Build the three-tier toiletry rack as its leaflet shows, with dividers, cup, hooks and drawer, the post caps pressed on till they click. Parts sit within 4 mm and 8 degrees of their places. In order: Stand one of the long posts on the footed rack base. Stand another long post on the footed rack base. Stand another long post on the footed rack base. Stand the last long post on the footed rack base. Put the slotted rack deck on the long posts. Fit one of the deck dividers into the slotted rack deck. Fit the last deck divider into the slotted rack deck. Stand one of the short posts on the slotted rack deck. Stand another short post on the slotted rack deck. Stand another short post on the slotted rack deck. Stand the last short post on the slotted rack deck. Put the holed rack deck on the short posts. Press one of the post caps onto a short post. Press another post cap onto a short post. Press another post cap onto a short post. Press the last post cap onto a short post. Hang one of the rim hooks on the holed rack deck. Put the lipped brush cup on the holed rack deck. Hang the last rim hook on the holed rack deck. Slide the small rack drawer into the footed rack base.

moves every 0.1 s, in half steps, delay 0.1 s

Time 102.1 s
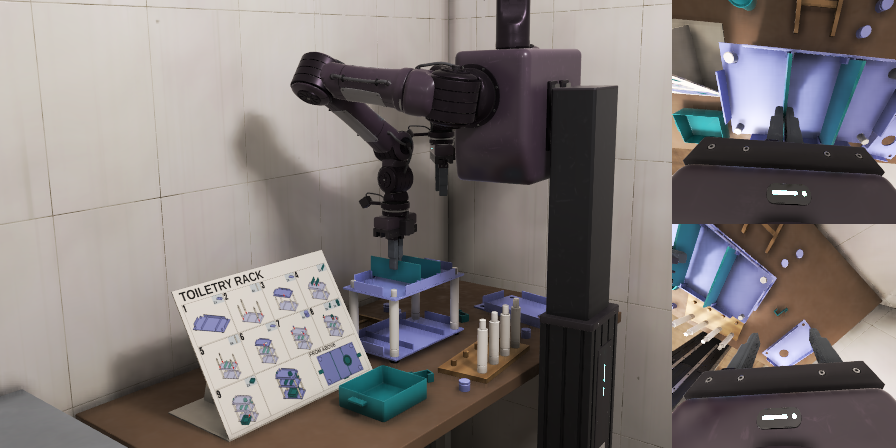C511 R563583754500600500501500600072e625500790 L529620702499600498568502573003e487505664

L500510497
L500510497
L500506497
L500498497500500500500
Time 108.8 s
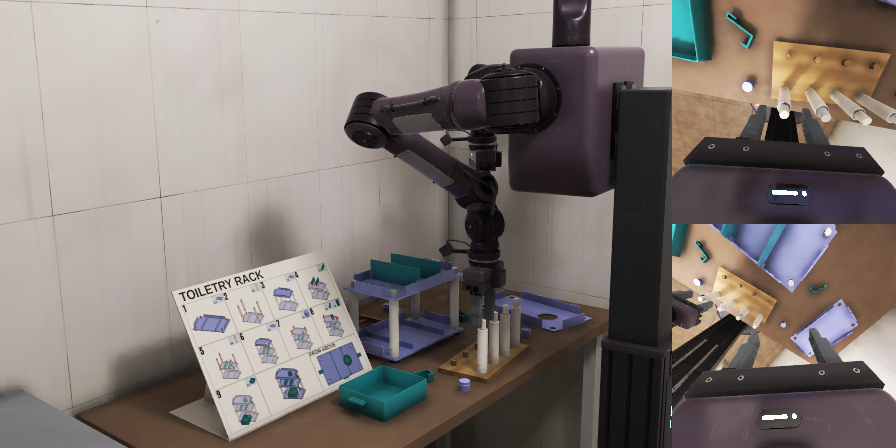C511 R583583716500600500501500600072e644500752 L573641652500600500558500581050e515528637

L500550497e495566467
L499540496e496550471
L500524497e500528484
hold
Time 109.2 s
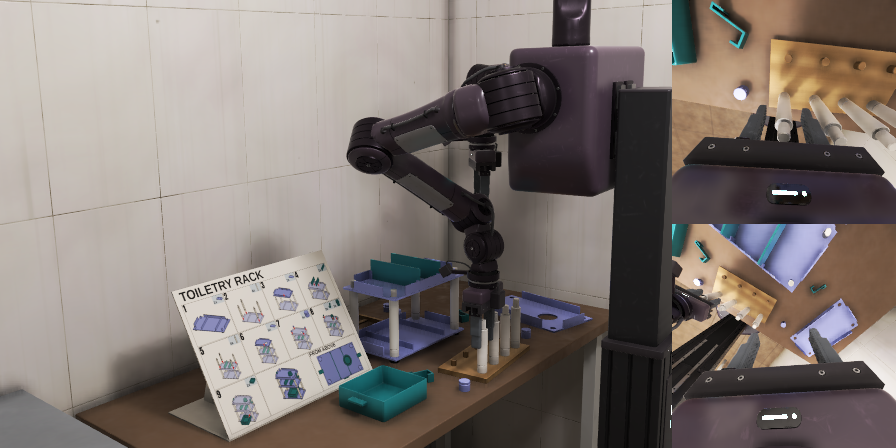C511 R583583716500600500501500600072e644500752 L572651652500600500558500581050e514540632

hold
L500498497500500500460
L500498497500500500460
L499498499501500499460
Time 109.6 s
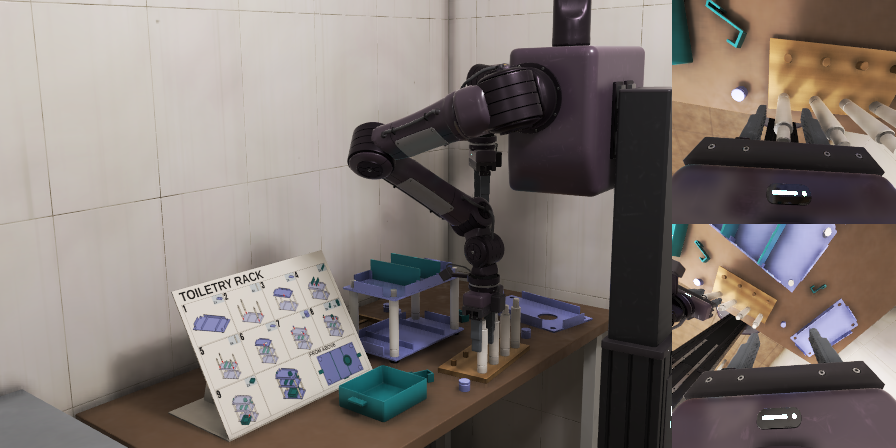C511 R583583716500600500501500600072e645500752 L573651652500600500558500581050e514540632

L499498499501500499460
L500500497500500500466
hold
hold
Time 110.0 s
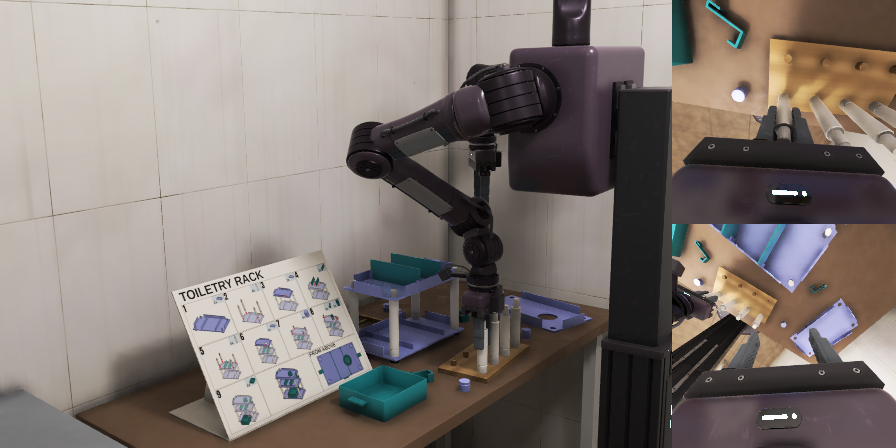C511 R583583716500600500501500600072e644500752 L572651652500600500558500581021e514539631

hold
hold
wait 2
L500480497
L500456497
